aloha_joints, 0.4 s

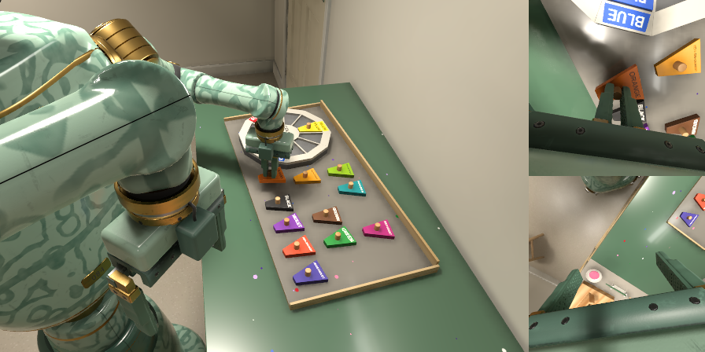R joints 126 17 -97 99 -96 106 -134, 411 -28 378, 0 0 -100, 0 100 0, 110. L joints -34 42 34 124 92 -119 -33, 226 478 63, 0 1 -100, 97 25 0, 11. Torso joints 341. Base. Camera 616 -193 749, -39 63 -67, 86 51 -1
[-0.591, 0.735, 0.593, 2.172, 1.601, -2.071, -0.579, 0.10, 2.195, 0.302, -1.701, 1.733, -1.677, 1.844, -2.338, 1.00, 0.341, 0.000, 0.000, 0.000]

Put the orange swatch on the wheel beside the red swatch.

[-0.659, 0.760, 0.792, 2.085, 1.738, -2.109, -0.512, 0.00, 2.192, 0.301, -1.702, 1.734, -1.678, 1.842, -2.336, 1.00, 0.342, 0.000, 0.000, 0.000]
